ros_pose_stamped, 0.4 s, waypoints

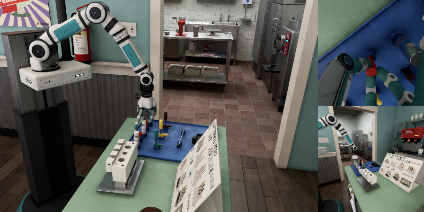R 471 359 71, 0 1 -100, 86 51 0, 12, tips 0 -14 146, 106 -34 135, 9 12 146, -8 11 146, -105 -34 136. Camera 1489 -605 756, -64 66 -39, 72 70 1
pose: {position: {x: 0.4710, y: 0.3587, z: 0.0711}, orientation: {x: -0.496, y: -0.869, z: -0.003, w: 0.000}}
gripper: {position: 0.0125}
thumb: {thumb_x: 0.0000, thumb_y: -0.0139, thumb_z: 0.1455}
index: {index_x: 0.1061, index_y: -0.0343, index_z: 0.1349}
middle: {middle_x: 0.0085, middle_y: 0.0119, middle_z: 0.1460}
ring: {ring_x: -0.0084, ring_y: 0.0114, ring_z: 0.1458}
little: {little_x: -0.1048, little_y: -0.0339, little_z: 0.1363}

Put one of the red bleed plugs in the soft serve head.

pose: {position: {x: 0.4809, y: 0.3439, z: 0.1429}, orientation: {x: -0.528, y: -0.849, z: -0.002, w: 0.002}}
gripper: {position: 0.0000}
thumb: {thumb_x: 0.0000, thumb_y: -0.0013, thumb_z: 0.1383}
index: {index_x: 0.0963, index_y: -0.0310, index_z: 0.1420}
middle: {middle_x: 0.0016, middle_y: 0.0009, middle_z: 0.1390}
ring: {ring_x: -0.0014, ring_y: 0.0019, ring_z: 0.1391}
little: {little_x: -0.1004, little_y: -0.0324, little_z: 0.1400}
